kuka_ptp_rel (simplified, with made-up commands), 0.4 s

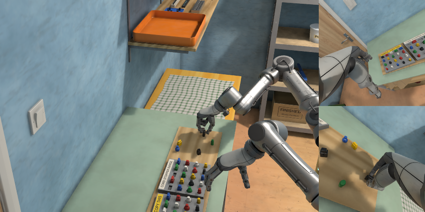R joints 58 97 -67 133 53 -63 80, 562 -422 36, 0 0 -100, 96 -28 1, 5, tips 16 35 134, 17 65 136, 7 47 80, -11 43 71. L joints 105 82 -67 106 -89 85 -131, 549 245 279, 0 0 -100, -100 0 0, 104, tips 9 10 133, 25 -112 135, 6 -113 135, -11 -113 131. Torso joints 502. Base. Camera 751 1284 1164, 2 -86 -50, -100 -2 1

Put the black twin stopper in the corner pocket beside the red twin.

R: PTP_REL {A1 0.38, A2 0.26, A3 0.26, A4 0.00, A5 0.75, A6 -0.15, A7 -0.43}
R: GRIP(0.0)
R: SET_thumb({thumb_x -0.4, thumb_y 0.8, thumb_z 0.0})
R: SET_index({index_x 0.0, index_y -2.3, index_z -0.7})
